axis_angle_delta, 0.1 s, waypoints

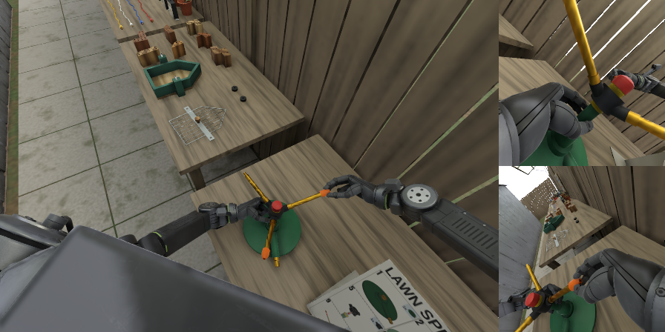R 467 -91 206, -41 81 -41, 90 30 -32, 6, tips 11 31 103, 21 49 105, 4 49 105, -9 36 47, -18 35 43. L 390 38 99, -19 -98 -4, -98 20 -1, 16, tips 14 -25 104, 21 -53 105, 6 -53 105, -9 -36 47, -18 -35 43. Base. Camera 121 23 770, 52 18 -83, 33 -94 0

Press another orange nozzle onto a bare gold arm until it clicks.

right position: 0.0 -0.2 0.0; rotation: -0.56 -0.62 -0.55 0.2; gripper: 0.0; thumb: 0.0 -0.1 0.0; index: 0.0 -0.1 0.0; middle: 0.0 0.0 -0.1; ring: 0.1 -0.1 0.0; little: 0.1 -0.1 0.1
left position: -0.1 0.1 0.0; rotation: 0.43 -0.53 -0.72 0.6; gripper: 0.1; thumb: 0.4 -1.9 -0.7; index: -0.3 1.3 -0.5; middle: -0.1 0.9 -0.4; ring: 0.0 0.0 0.0; little: 0.0 0.0 0.0
base: 0.0 0.0 0.0
